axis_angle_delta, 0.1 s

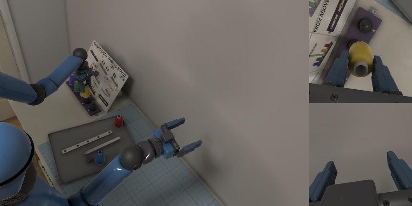R 614 -309 519, 98 -17 9, -17 -99 0, 94. L 574 394 149, 3 -12 -99, -95 -31 1, 42. Base. Camera 111 -554 1198, 52 45 -73, 77 -62 17

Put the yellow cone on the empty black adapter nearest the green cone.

right position: 0.0 0.0 0.0
left position: 1.2 1.1 -0.2; rotation: 0.00 0.01 -1.00 2.0; gripper: 3.6
base: 0.0 0.0 0.0
